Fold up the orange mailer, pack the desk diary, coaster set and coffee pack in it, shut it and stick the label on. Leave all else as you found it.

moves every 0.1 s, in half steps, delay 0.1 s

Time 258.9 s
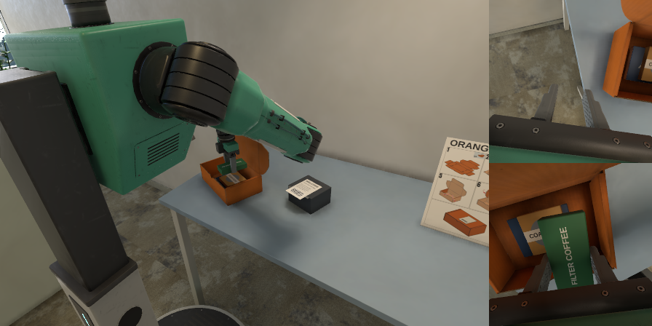C529 R475651505500600500545500411053e534590430 L430636559522597513549500413037e333586511

R489506555502490500500
R499500516
hold
hold
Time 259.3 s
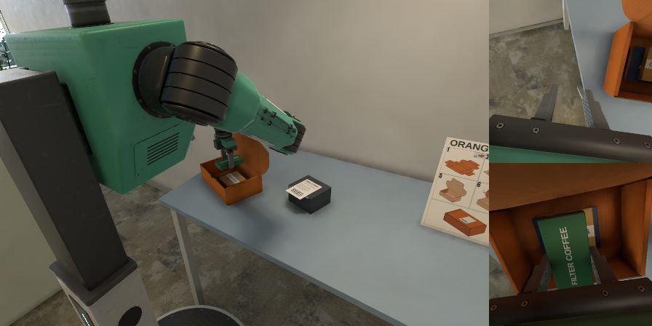C529 R472653516500600500550500413053e525588439 L430636559523597513549500413037e333586511

hold
hold
R502500498
hold
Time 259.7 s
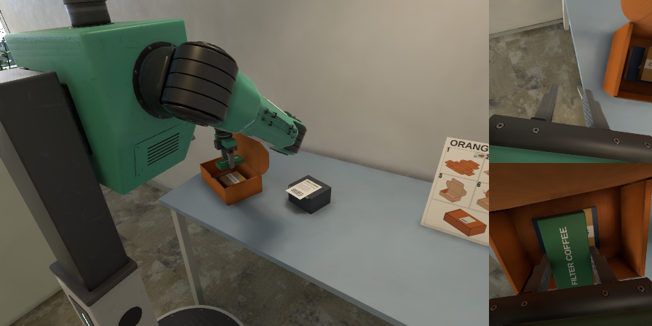C529 R473653516500600500550500413053e525588438 L430636559523597513549500413037e333586511

hold
hold
hold
R500532498
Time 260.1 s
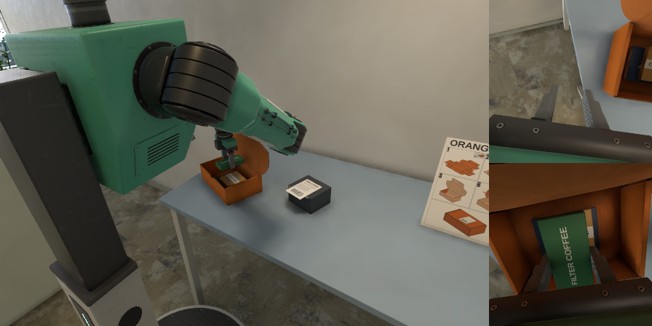C529 R473653516500600500550500413053e525588438 L430636559523597513549500413037e333586511

R500566496
R500566496
R500546498
R500532498e488506503
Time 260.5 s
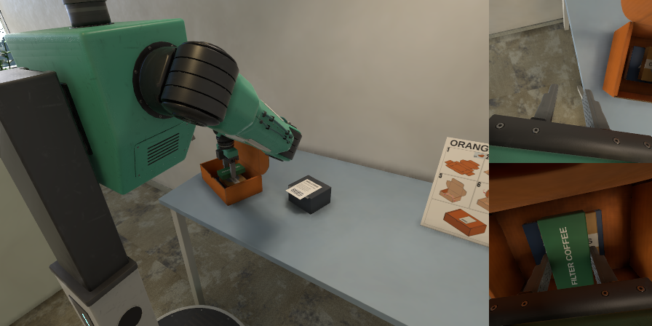C529 R473664515500600500550500413053e521592437 L430636559522597513549500413037e333586511

R500522498502500500512e492502503
R500512498
hold
R500498496
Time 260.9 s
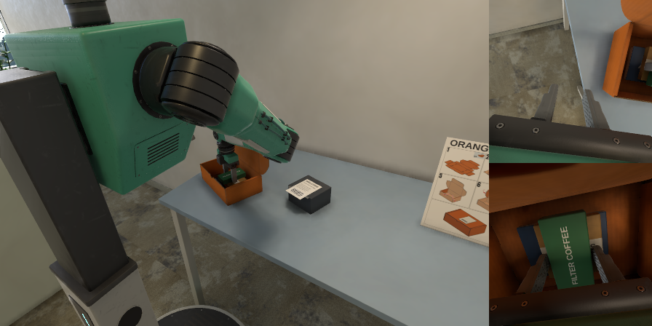C529 R473670516500600501550501413065e519593437 L430636559523597513549500413037e333586511

hold
hold
hold
hold
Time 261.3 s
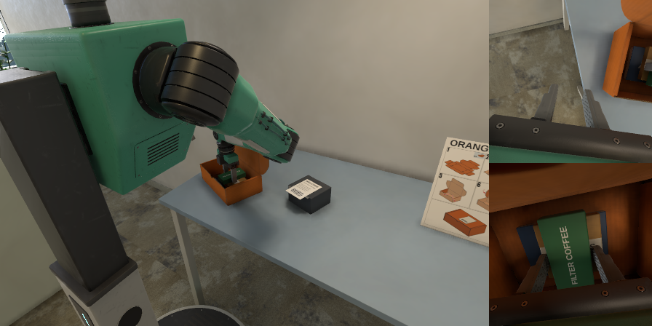C529 R473670515500600501550501413065e519593437 L430636559523597513549500413037e333586511

hold
hold
hold
R500450496
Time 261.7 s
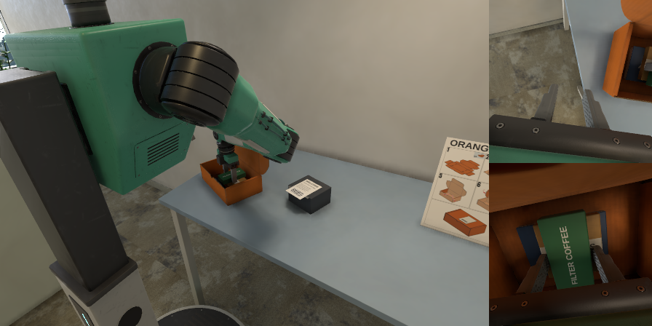C529 R473670515500600501550501413065e519593437 L430636559523597513549500413037e333586511

R500402496
R500384498e533460515
R500394498e525460518
R500434498
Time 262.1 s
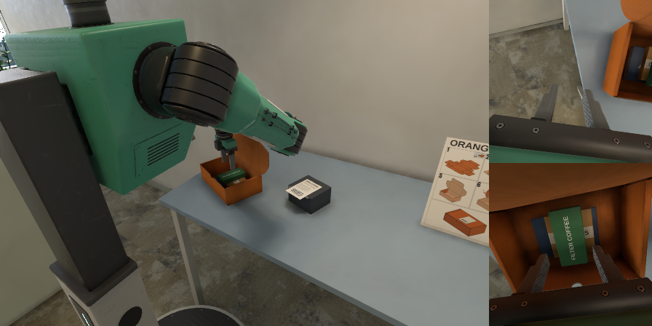C529 R473650515500600501550501413065e525588438 L430636559523597513549500413037e333586511

hold
hold
hold
hold
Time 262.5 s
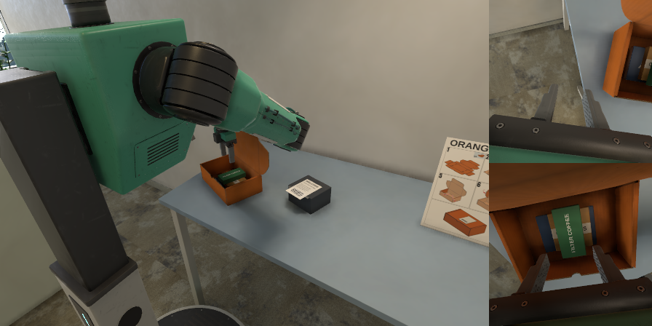C529 R473645515500600501550501413065e527585439 L430636559523597513549500413037e333586511

B497507497
B492518493
R496496498 B487530488
B482540484
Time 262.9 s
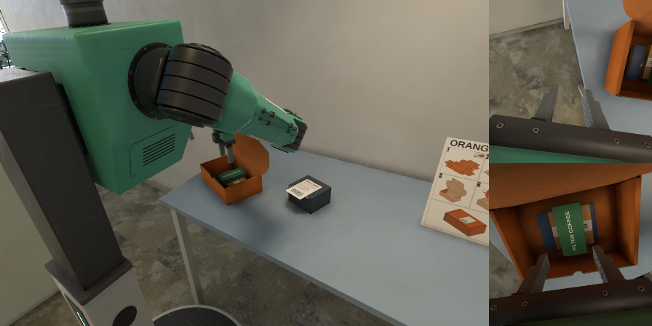C529 R471645515500600501549501413065e524585439 L429636559522597513548501412037e331586512

B479548480
B477553478
B476555478
B476554478
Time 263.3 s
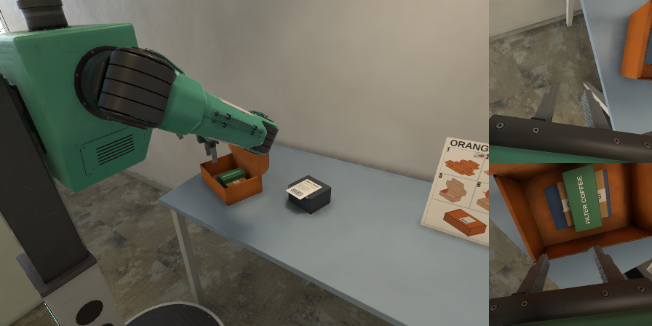C529 R453645518500600501543501410065e505585438 L414636564523597511542500409037e316586522

B478550479
B481543482
B485534486
B490523491
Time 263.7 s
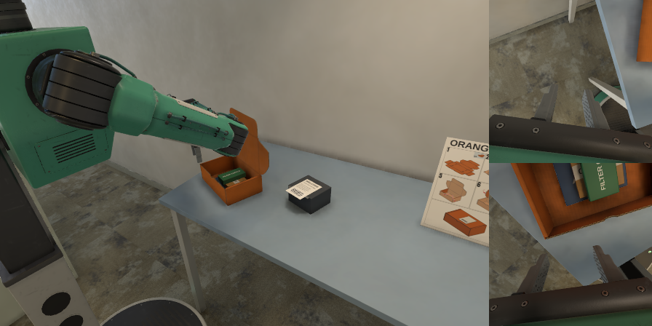C529 R440645521500600501538500407065e484585438 L403636569524597510537500407037e302586534

B495511496
hold
hold
hold
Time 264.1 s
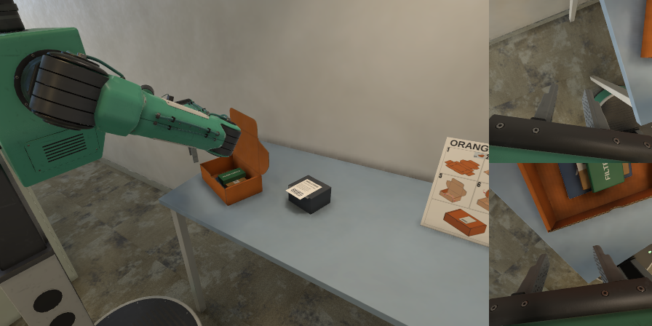C529 R436645522500600501536501407065e478585438 L400636571524597509536500407037e298587538

R494498499
hold
hold
hold
